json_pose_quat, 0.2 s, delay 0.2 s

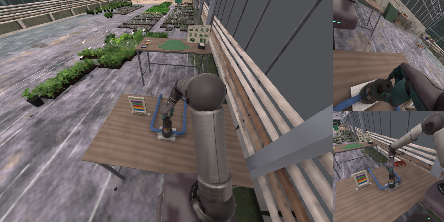R 464 192 196, 0 -1 -100, -63 78 0, 20, tips 14 22 124, 14 70 125, 7 45 63, -10 43 56, -22 42 51. Base. Camera 20 161 778, 66 5 -75, 8 -100 0
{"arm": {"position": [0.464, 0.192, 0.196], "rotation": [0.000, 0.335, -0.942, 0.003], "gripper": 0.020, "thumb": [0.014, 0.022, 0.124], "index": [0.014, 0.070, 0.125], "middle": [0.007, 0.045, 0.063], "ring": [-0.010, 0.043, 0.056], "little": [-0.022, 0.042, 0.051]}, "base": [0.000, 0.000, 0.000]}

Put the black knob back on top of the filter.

{"arm": {"position": [0.466, 0.188, 0.195], "rotation": [0.000, 0.188, -0.982, -0.001], "gripper": 0.024, "thumb": [0.014, 0.019, 0.124], "index": [0.014, 0.074, 0.126], "ring": [-0.010, 0.044, 0.056], "little": [-0.021, 0.041, 0.051]}}
